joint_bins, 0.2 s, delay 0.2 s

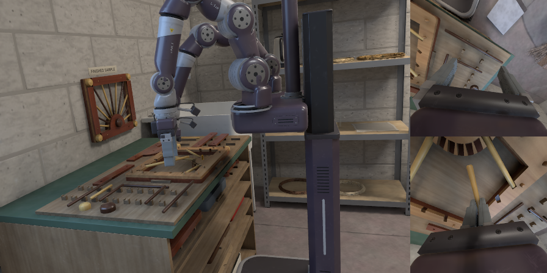R joints -39 37 36 80 1 20 -4, 404 91 78, 10 8 -99, -68 74 0, 8. L joints 32 10 31 123 0 16 -14, 289 332 159, 0 0 -100, -29 96 0, 94. Torso joints 697. Base. Camera -120 1217 435, 31 -92 -22, -95 -29 -10

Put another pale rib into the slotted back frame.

128 128 128 128 128 128 128 1 128 128 128 128 128 128 128 255 128 128 128 128
